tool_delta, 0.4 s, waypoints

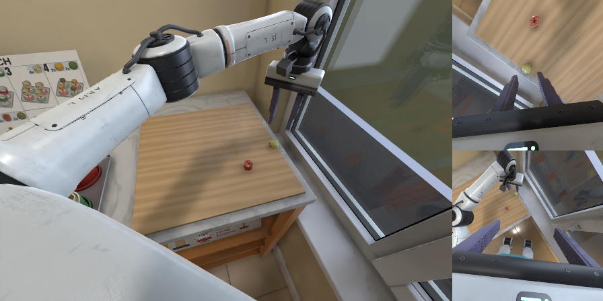R 164 -72 151, 14 94 31, 91 0 -42, 128. L 168 344 429, 0 100 0, -87 0 49, 46. Head 25 48. Camera 463, 0 74 67, 100 0 0

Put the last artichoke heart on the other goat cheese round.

R500501500 L500498538 E499500
